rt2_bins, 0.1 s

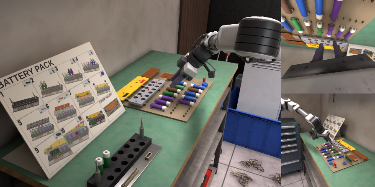R 751 -73 95, 60 -3 -80, -22 95 -21, 31. Base. Camera 503 918 557, 33 -83 -45, -93 -37 0

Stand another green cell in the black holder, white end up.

0 129 121 124 136 129 114 183 128 128 128
